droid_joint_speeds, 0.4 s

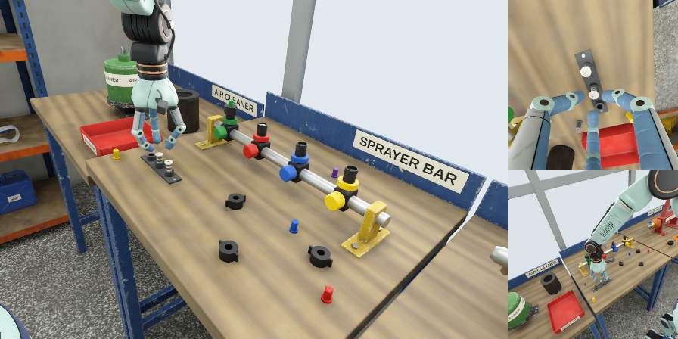R joints -32 28 104 -7 41 -94, 405 260 69, 0 0 -100, -65 76 0, 31, tips 0 -23 146, 20 12 146, -20 11 146. Torso joints 274. Base. Camera 94 -353 395, 62 60 -50, 73 -68 8

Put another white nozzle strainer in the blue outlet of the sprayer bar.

[0.01, 0.11, 0.03, -0.02, -0.14, 0.01, 0.84, 0.000, 0.010, -0.004, -0.012, -0.008, -0.005, 0.013, -0.007, -0.005, 0.000, 0.000, 0.000, 0.000]
